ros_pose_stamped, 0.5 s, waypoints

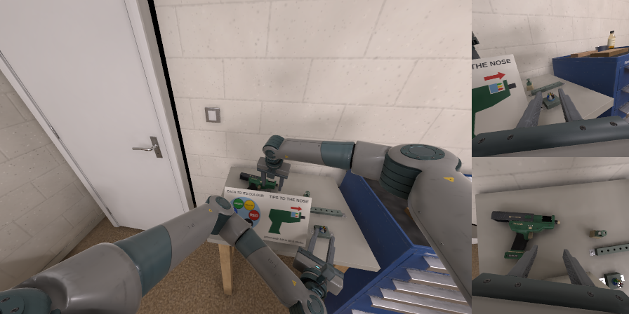R 725 25 104, 28 -5 -96, -16 -99 0, 66. L 548 -190 66, 94 -31 -14, -32 -95 0, 42. Base. Camera 142 26 634, 80 25 -55, 30 -96 0
right_pose: {position: {x: 0.7245, y: 0.0249, z: 0.1037}, orientation: {x: 0.987, y: -0.077, z: 0.141, w: 0.013}}
right_gripper: {position: 0.0663}
left_pose: {position: {x: 0.5485, y: -0.1896, z: 0.0656}, orientation: {x: 0.744, y: -0.122, z: 0.648, w: 0.105}}
left_gripper: {position: 0.0421}
base: {forward: 0.0000, left: 0.0000, turn_left: 0.000}

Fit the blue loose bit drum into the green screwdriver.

right_pose: {position: {x: 0.7389, y: 0.1145, z: 0.1008}, orientation: {x: 0.970, y: -0.147, z: 0.190, w: 0.028}}
left_pose: {position: {x: 0.5594, y: -0.1932, z: 0.0549}, orientation: {x: 0.759, y: -0.099, z: 0.639, w: 0.079}}
